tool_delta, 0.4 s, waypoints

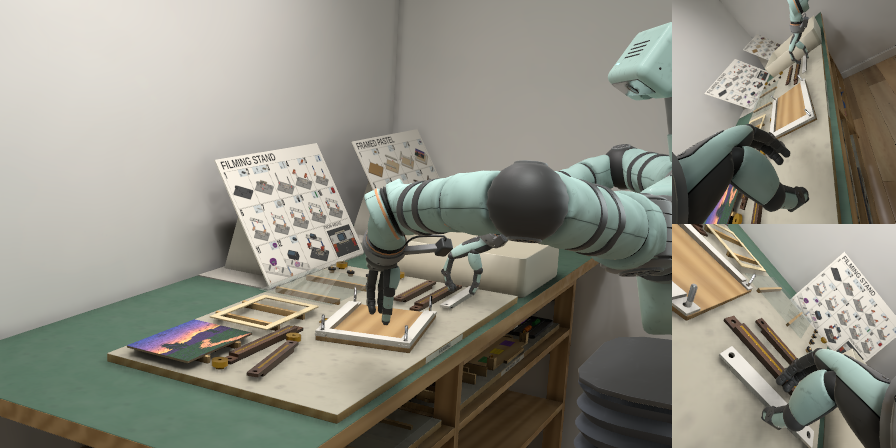R 278 516 1888, 1 100 0, -88 1 47, 30, tips 13 18 105, 17 61 106, 3 61 105. L 87 428 1406, 1 100 0, 17 0 -99, 41, tips 13 -12 104, 18 -67 105, 3 -66 105. Base. Camera 560, 1 20 98, 100 -4 0

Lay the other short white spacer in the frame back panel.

R500500516500500499501t500500500i501500500m500500500 L500500500t500500500i500500500m500500500 B500500500
